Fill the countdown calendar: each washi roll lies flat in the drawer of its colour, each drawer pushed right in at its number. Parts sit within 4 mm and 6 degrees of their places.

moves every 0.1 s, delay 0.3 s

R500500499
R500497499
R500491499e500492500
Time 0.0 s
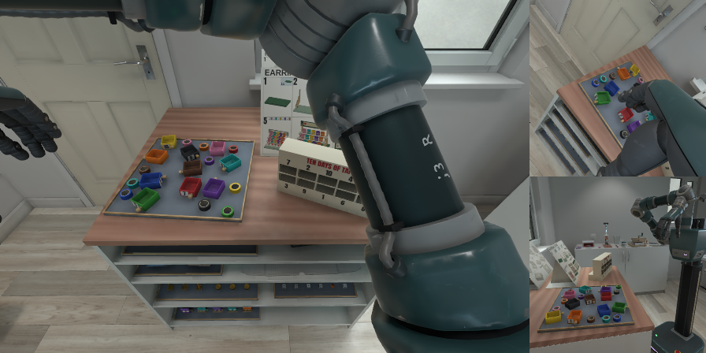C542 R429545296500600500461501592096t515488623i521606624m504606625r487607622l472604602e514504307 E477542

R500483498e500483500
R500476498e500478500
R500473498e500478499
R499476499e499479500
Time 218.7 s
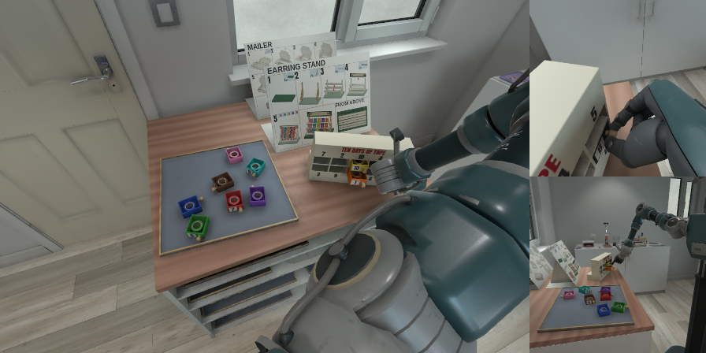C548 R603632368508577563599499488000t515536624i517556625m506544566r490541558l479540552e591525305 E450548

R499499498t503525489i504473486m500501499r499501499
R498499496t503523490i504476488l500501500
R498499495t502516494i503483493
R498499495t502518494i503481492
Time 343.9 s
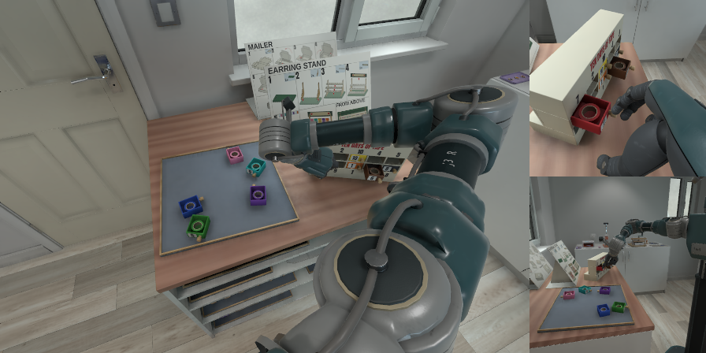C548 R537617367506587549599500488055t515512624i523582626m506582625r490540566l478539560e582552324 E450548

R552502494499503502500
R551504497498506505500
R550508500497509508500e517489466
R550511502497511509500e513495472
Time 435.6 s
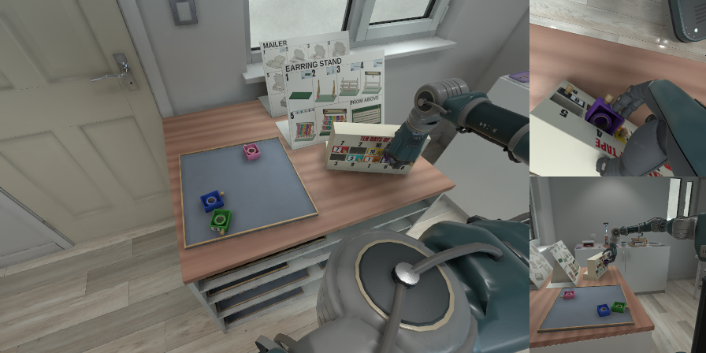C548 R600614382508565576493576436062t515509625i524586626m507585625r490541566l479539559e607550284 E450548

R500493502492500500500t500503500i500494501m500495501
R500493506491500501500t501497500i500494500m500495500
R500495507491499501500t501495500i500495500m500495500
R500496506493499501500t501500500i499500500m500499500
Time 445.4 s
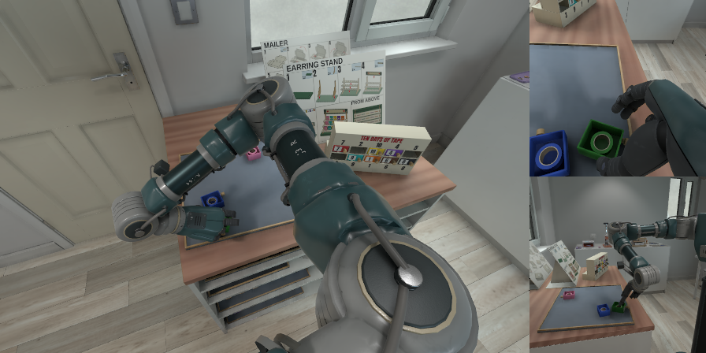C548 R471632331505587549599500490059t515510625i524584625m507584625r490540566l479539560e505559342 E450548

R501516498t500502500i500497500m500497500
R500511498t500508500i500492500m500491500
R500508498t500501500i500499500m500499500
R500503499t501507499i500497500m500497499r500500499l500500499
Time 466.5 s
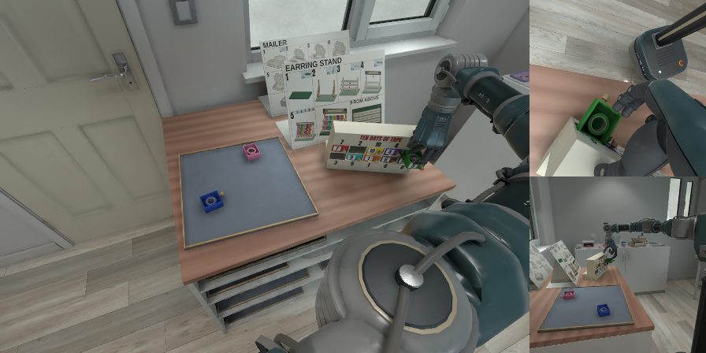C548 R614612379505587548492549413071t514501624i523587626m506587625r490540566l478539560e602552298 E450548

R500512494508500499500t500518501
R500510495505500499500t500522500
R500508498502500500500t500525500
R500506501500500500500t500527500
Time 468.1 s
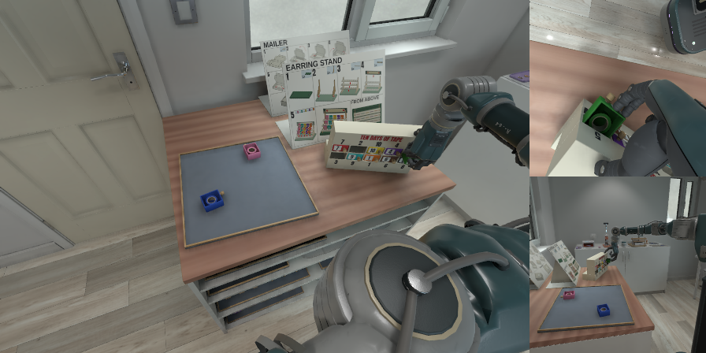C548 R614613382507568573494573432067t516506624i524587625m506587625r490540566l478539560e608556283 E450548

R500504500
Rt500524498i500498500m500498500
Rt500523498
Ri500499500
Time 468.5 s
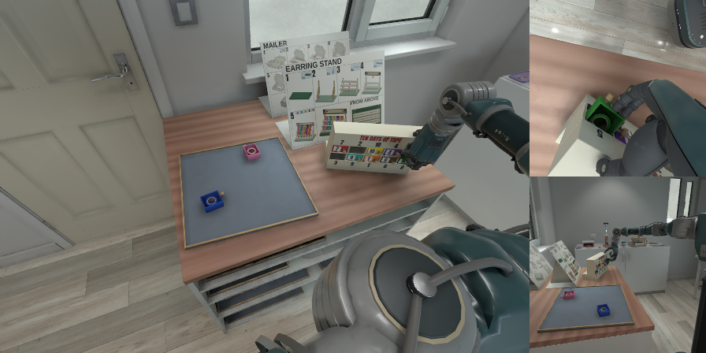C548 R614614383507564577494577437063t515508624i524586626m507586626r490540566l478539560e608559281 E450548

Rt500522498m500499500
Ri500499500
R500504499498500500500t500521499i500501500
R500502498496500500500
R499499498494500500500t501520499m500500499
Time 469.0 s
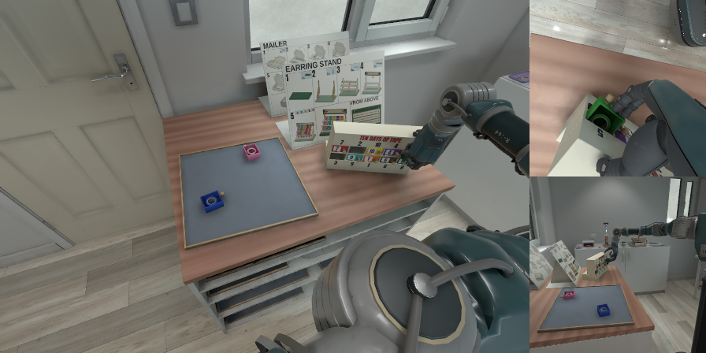C548 R614614383508563577494578437062t514508624i524585626m507586626r490540566l478539560e608559281 E450548

R499497498492500500500m500501500
R500495499492500500500t502518499i500501500
R500494500492500500500t502516499
R500493503492500500500t501503499i500496500m500495500
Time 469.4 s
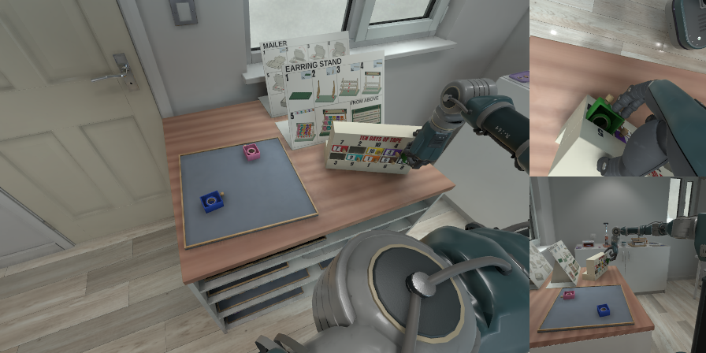C548 R614613382507566575494575434060t514511625i524586626m507585625r490540566l478539560e608558282 E450548

R500493506492500501500t501496499
R500495506493500501500t501493500i500496500m500495500
R499497504494500500500t500499500i500499500m500499500
R498501500496500500500t500508500i500498500m500498500l501500499
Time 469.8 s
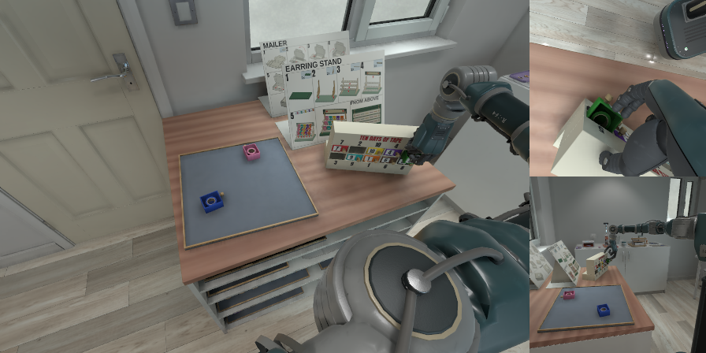C548 R614611383507574567493567426052t514517624i524584626m507584626r490540566l478539560e606555287 E450548

R497505495499501500500t500501500m500498500l501500500
R498507492502501500500t500504500i500497500m500496500
R498509490503500499500t500500499m500499500
R499511491506500499500t500504500
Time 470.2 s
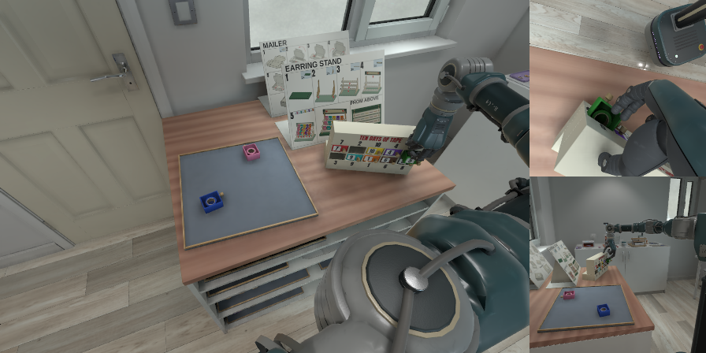C548 R614611384506579561493562422051t515516625i524582626m506580625r490540566l479539560e604554293 E450548

R499513492510500499500t500508500e507511478
R499513493511500499500t500513500e506515479
R499512495510500499500t500518500e504514483
R499510498508500499500t500522500e503507488
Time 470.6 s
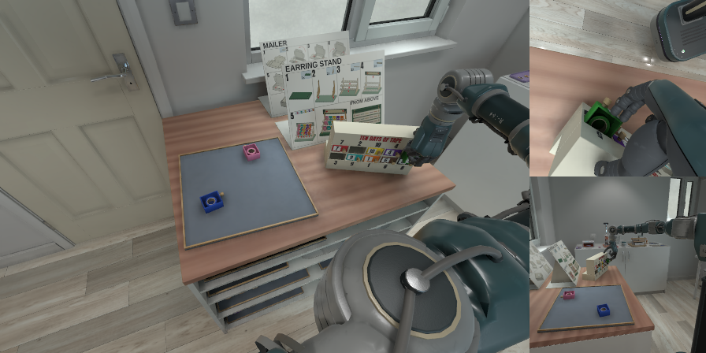C548 R614614381507574567493568427061t515503624i524579626m506579625r490540566l479539560e606555288 E450548

R499507499505500499500t500526499e501506496
R500504501503500499500t500530499e500506500
R500504503504500499500t500532498e500504498
R500505503505500499500t501533497
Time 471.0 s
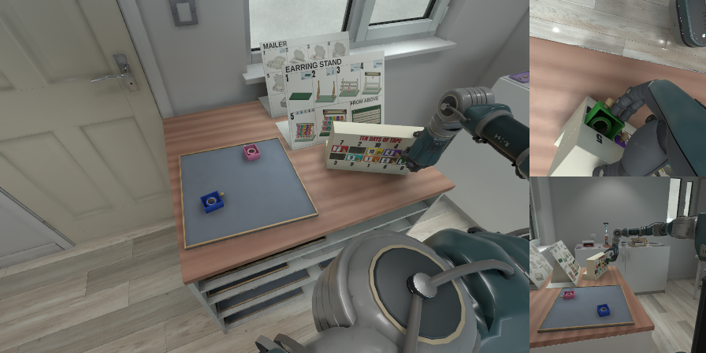C548 R614616381508562578494578438066t515499624i524579626m506580625r490540566l479539560e608558280 E450548

R500505503505499500500t501534496m500497500
R500505503506500499500t501534495
R500506502506500499500t501535494
R499506502506500499500t502534494i500499500m500496500
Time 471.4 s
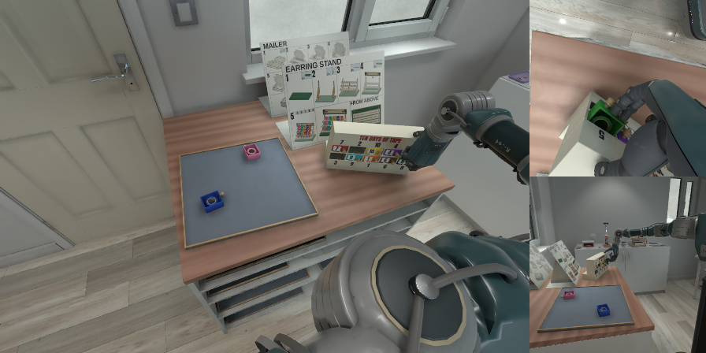C548 R614616383509557582495582443061t515505624i524580626m506581625r490540566l479539560e609560278 E450548

R499506501505500499500t502534494
R499506501503500499500t502534493i500498499
Rt502534493m500495499
R499506499500500500500t502534493
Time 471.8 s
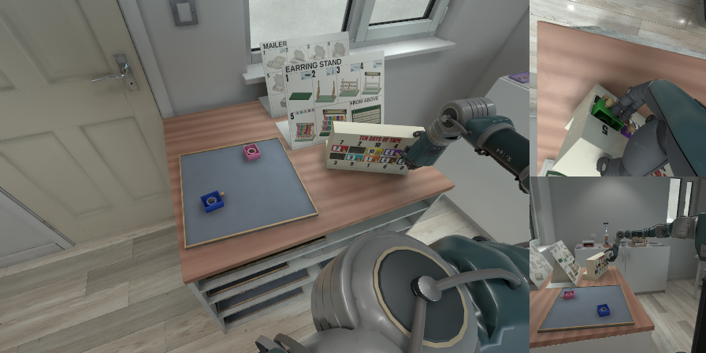C548 R614615384509548587496588452055t515510624i524580626m506581626r490540566l479539560e609562275 E450548

hold
Rm500495499
R500506499500500499500m499494499
R500507500503500499500t501533493i500499501
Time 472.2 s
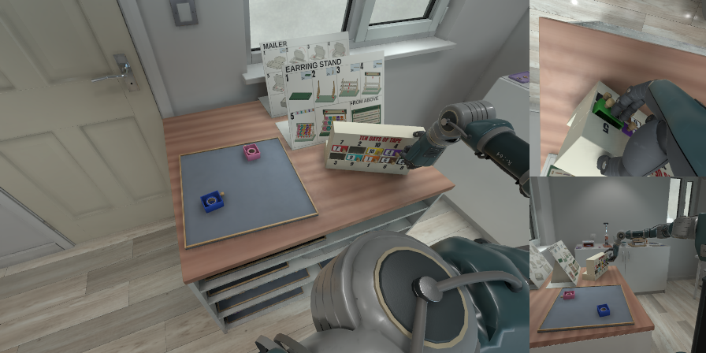C548 R614615385509546589496589455053t515511624i524579625m506580625r490540566l479539560e609563274 E450548

R500507500505500499500
R500507500507500499500m500495500
R499507501508500499500t502531493
R499507501508500499500t502530494
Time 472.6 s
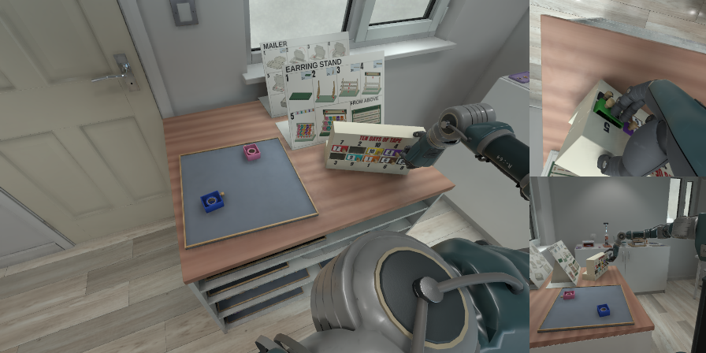C548 R615615385509542590496591458052t515512624i524579625m506579625r490540566l479539560e609564273 E450548

R499507500508500499500m501497500
R499507500508500499500t502528494
R499507500506500499500
Rt502527495
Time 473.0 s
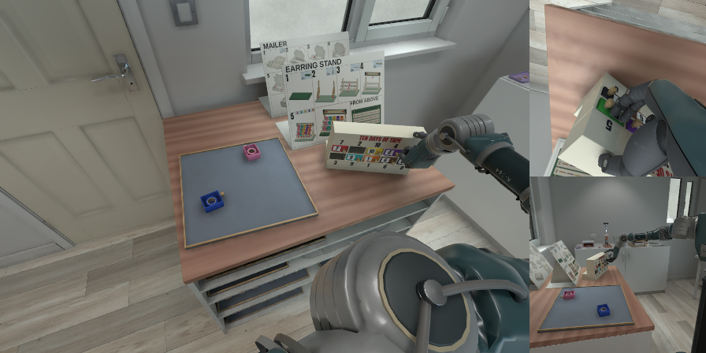C548 R615615386509531595498595469049t514514624i524579626m506578625r490540566l479539560e609567269 E450548

hold
Rm500498501
Rt501526495
R499505501500500500500i499500500
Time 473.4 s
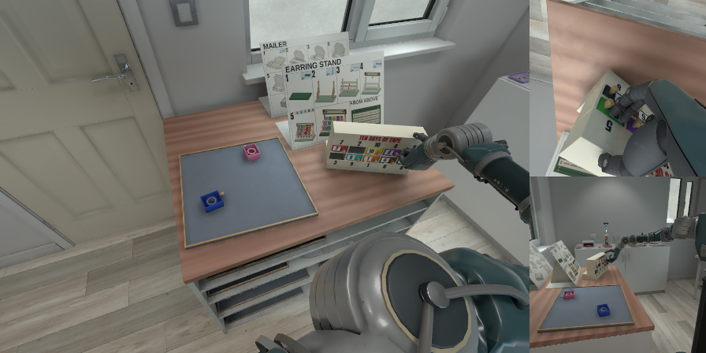C548 R615615386510525596498597475049t514514625i524579626m506578625r490540566l479539560e609569266 E450548

R499504501499500500500m500499501
R499502500497500500500e500500504
R499499500495500501500t502525496e500498506
R499497499493500501500
R498494497491500501500m500498500
R498493494488501501500t501519496
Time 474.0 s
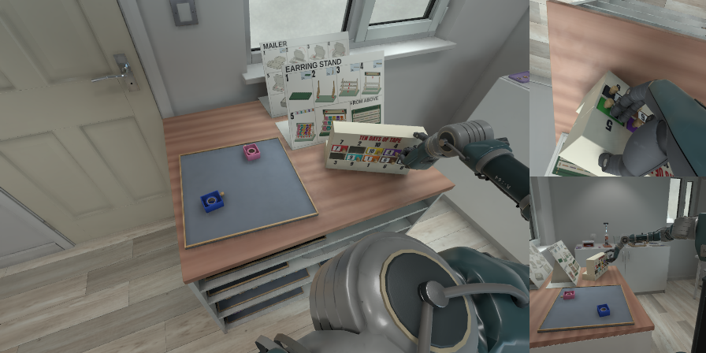C548 R615615386509528596498596472049t514515624i523579626m506579626r490540566l479539560e609568267 E450548

R498491490484501501500t501516497m500501500
R498490488482500501500t501512497m500502499
R497489489481499502500t501508498
R493491491483496501500t500500499i500501500m500502500
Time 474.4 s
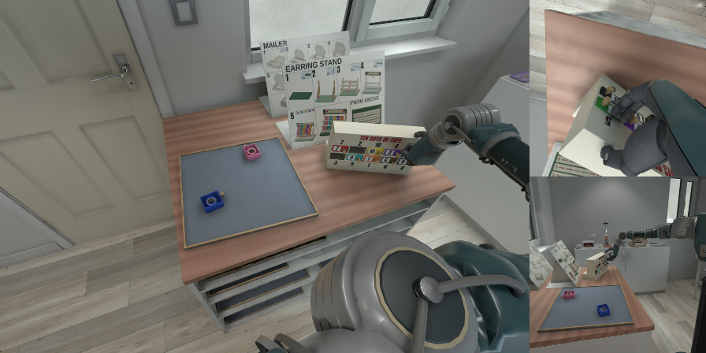C548 R614612384509541591496591459039t515524624i523579626m506577626r490540566l479539560e609564269 E450548

R486494493487492499500t499481503i500505500m500505500e497494517
R481498494491487498500t499478503e498497511
R477501496494484498500t499482502e499496506
R475503496496482497500t500491500e498499506
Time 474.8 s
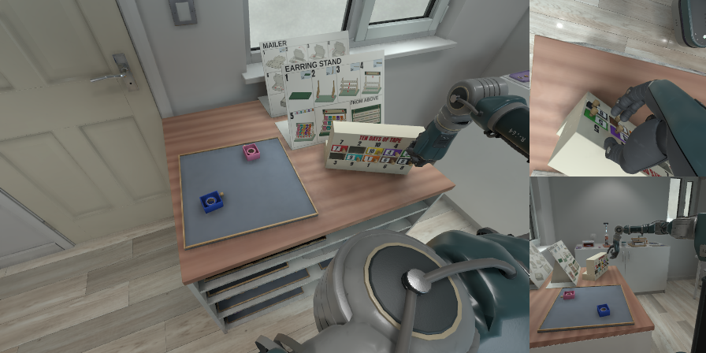C548 R612609379505563578497578437033t516532622i523579626m506580625r490540566l479539560e609556276 E450548

R474503497496482496500
R474504496496482496500
R475504496496482496500
R475503496497481496500
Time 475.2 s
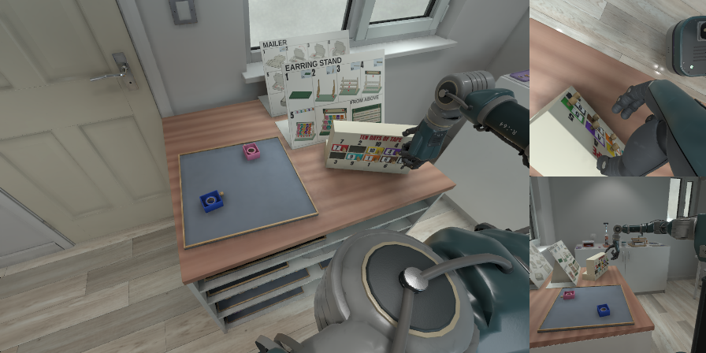C548 R603610377490569572515572432058t515511625i523583626m506584625r490540566l479539560e608554278 E450548

R474503497498481496500
R474503497498482496500e498500508
R474503496497482496500e498501508
R473503496498482495500
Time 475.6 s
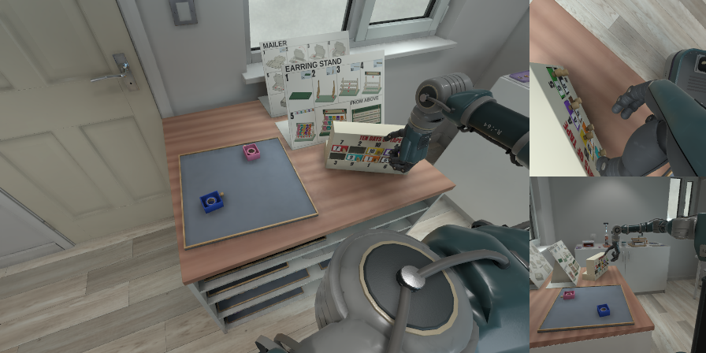C548 R592612375476574563538567436059t515510624i523583626m506584625r490540566l479539560e608552280 E450548

R473503497498482495500
R473504497498482495500
R474504497499481495500
R474504496500481495500
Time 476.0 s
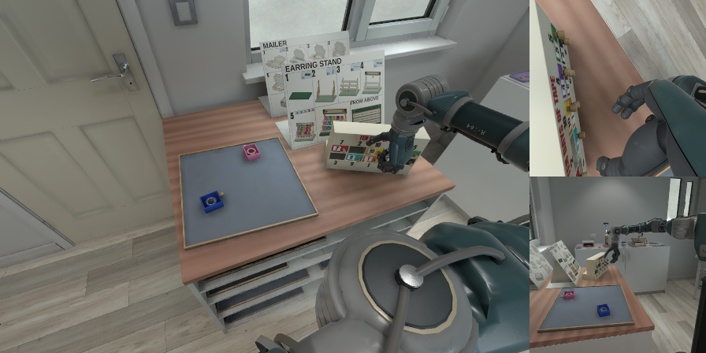C548 R581614373466578553557562447059t515510624i523583626m506584625r490540566l479539560e607552283 E450548

R473503496500482495500e496501511
R473503496500482495500e496501511
R473503496500482495500e496499511
R472503497501482495500e497499510
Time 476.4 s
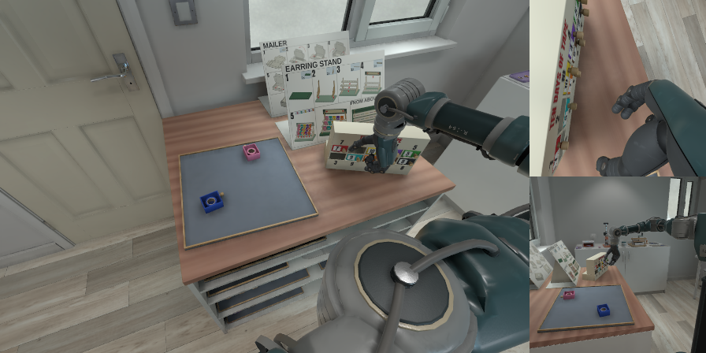C548 R570616372458581542574557464059t515510624i523583626m506584625r490540566l479539560e606549286 E450548

R472504496501482495500
R478503497501485496500
R489501498
hold
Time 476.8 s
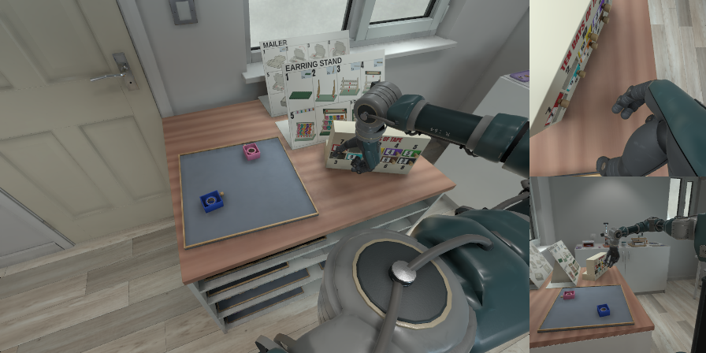C548 R559617370455584531585551485059t515510624i523583626m506584625r490540566l479539560e605549291 E450548

hold
hold
hold
R489501498501493498500
R478503496502485496500
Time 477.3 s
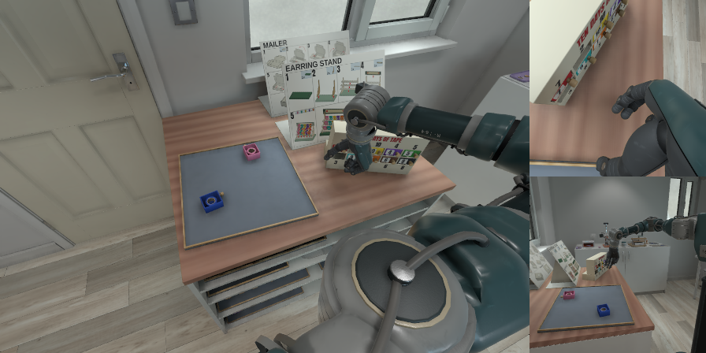C548 R555618369454585526587549494059t515510624i523583626m506584625r490540566l479539560e604549293 E450548

R471504496503481495500
R471504496503481496500
R472504496503482496500e494502512
R472503495503482496500e493503513
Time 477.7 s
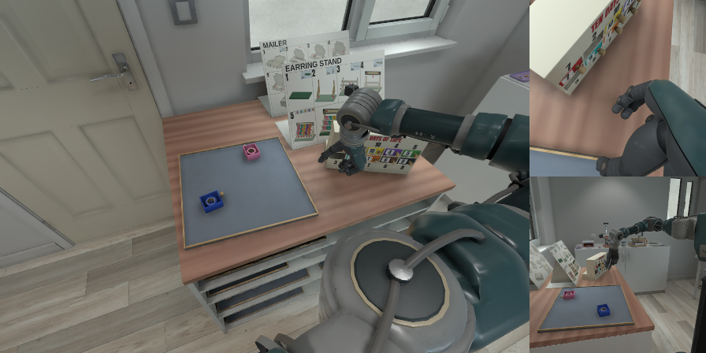C548 R549618368454586522589546507059t515510624i523583626m506584625r490540566l479539560e603548295 E450548

R472503495504482496500e494503512
R472503496504482497500
R472504496504481497500
R472504495504481497500
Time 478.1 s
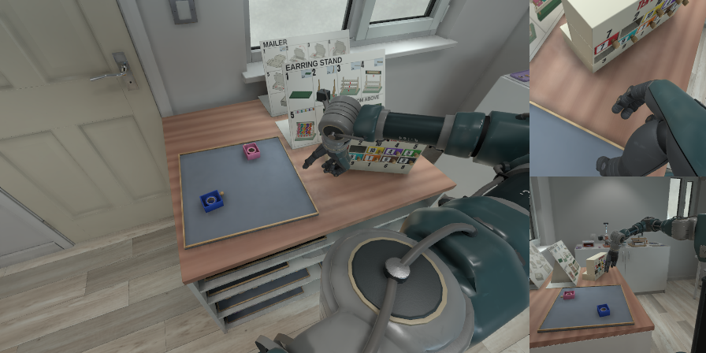C548 R537620366455588513586539533059t515510624i523583626m506584625r490540566l479539560e601548300 E450548

R472504495505482498500
R472503495505482498500
R472503495505482498500
R472504495505482499500
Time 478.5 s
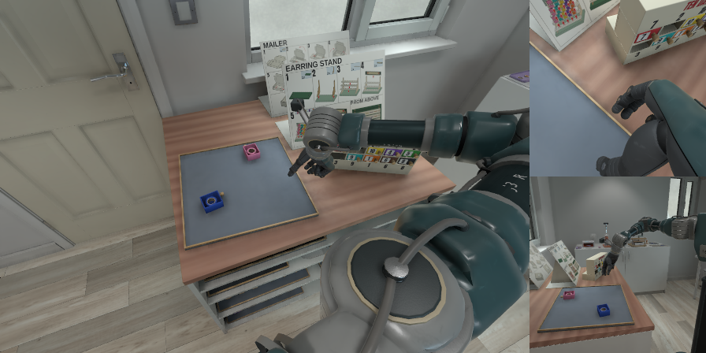C548 R526622364456590506575533557059t515510624i523583626m506584625r490540566l479539560e598549305 E450548

R472504495505482499500
R472504495505482499500
R472503495505482500500
R472504495505481501500
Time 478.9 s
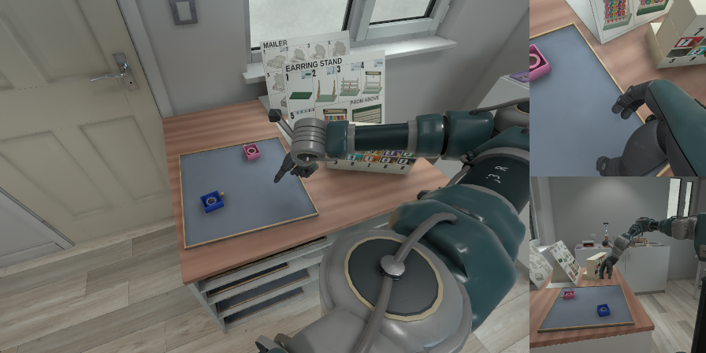C548 R515624362457590501558527577059t515510624i523583626m506584625r490540566l479539560e594549310 E450548

R472504495506481501500
R472504495506482501500
R472503494505482501500
R472503495505482502500
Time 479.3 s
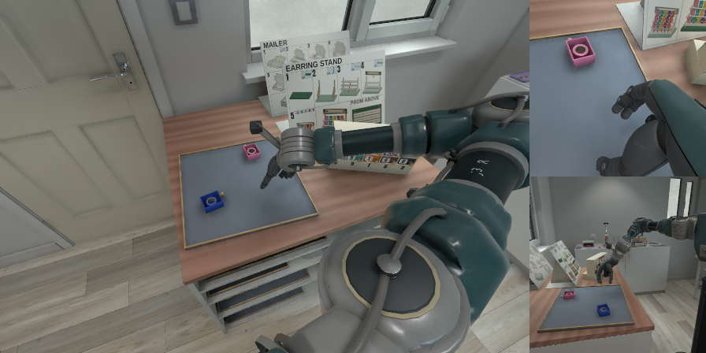C548 R503626360457590495535521591059t515510624i523583626m506584625r490540566l479539560e590550315 E450548

R472503495505482503500
R472504495505482503500
R472504495504482503500
R472504495504482503500
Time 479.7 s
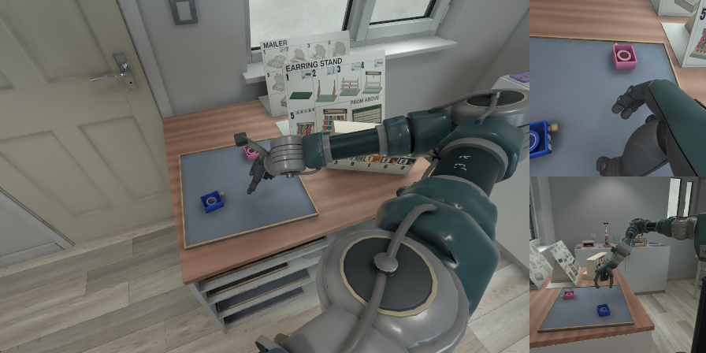C548 R491628358457590491509514599059t515510624i523583626m506584625r490540566l479539560e586552320 E450548

R471504494504482504500
R472504495504482504500
R472504495504482504500
R473503495503483504500
